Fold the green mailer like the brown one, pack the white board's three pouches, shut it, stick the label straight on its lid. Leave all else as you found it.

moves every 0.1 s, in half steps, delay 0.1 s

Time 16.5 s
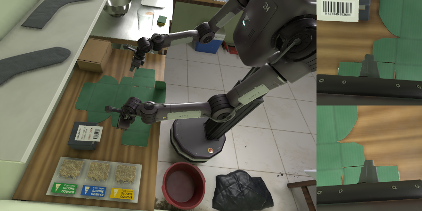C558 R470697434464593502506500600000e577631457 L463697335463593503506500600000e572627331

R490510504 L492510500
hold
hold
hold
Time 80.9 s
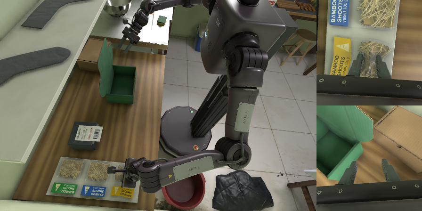C558 R458674456447572455436501577055e560620525 L480703276466594502506500600027e577630287

L504502500500500500497
hold
L506502500500500500497
hold
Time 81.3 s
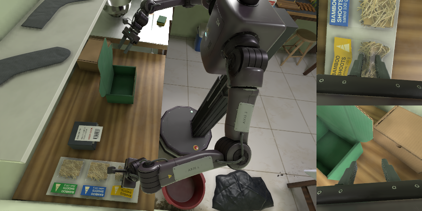C558 R458674456447572455436501577055e560620525 L480703276466594503506500600023e577630287

L504502500498500498497
hold
L504502502500500500497
hold
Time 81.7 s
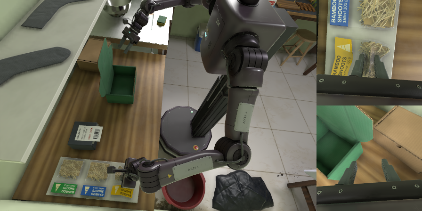C558 R458674456447572455436501577055e560620525 L480703276466594502506500600020e577630287

L504502500500500500497
L504502500
L504502500500498500497
hold
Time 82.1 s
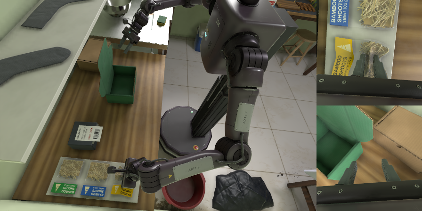C558 R458674456447572455436501577055e560620525 L480703276465594502506500600016e577630287

L504502500500500498497
hold
L504502500500500500497
hold
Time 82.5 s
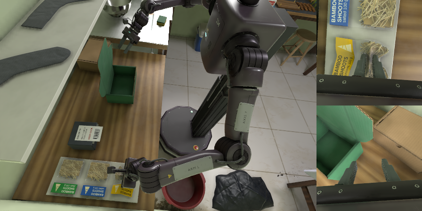C558 R458674456447572455436501577055e560620525 L480703276466594502506500600013e577630287

L504502500500500500497
hold
L504502500498500498497
hold
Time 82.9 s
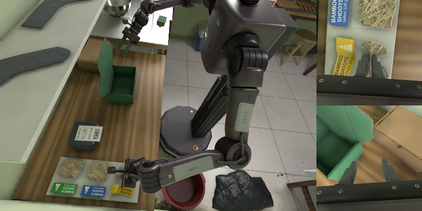C558 R458674456447572455436501577055e560620525 L480703276466594503506500600007e577630287

L504498500500500500500
L504472502
L504442504500500500497
L502422516500500502500
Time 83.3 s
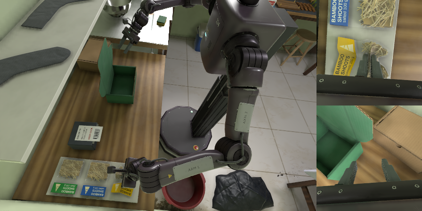C558 R458674456447572455436501577055e560620525 L480699276466594502506500600003e577628285

L502418534500502506500e510472482
L502426558500504510500e518472482
L502440580502506512500e518474486
L500450596504508514500e520480490
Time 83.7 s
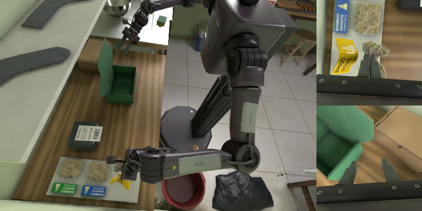C558 R458674456447572455436501577055e560620525 L480683286461592503508500600003e582622282

L500456602502510516500e516494498
L502458602502510516500
L500458602504508516500
L500458602504508516500
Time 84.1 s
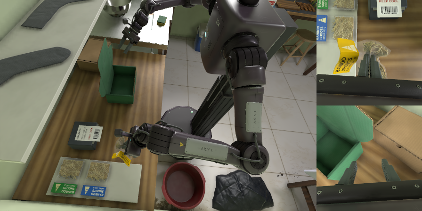C558 R458674456447572455436501577055e560620525 L480674308451587508515499599003e585623282

L500458602502508516500
L500458602502510516500
L498460604504510514500
L494464604504510514500
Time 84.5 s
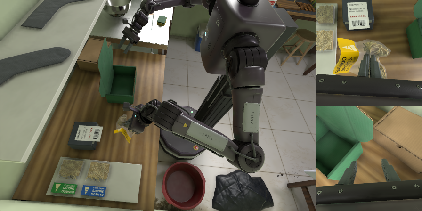C558 R458674456447572455436501577055e560620525 L480664333441580514522499598003e582626284

L488468604502512512500
L482476604502514510500
L476482604502514510500
L470488604502516508500
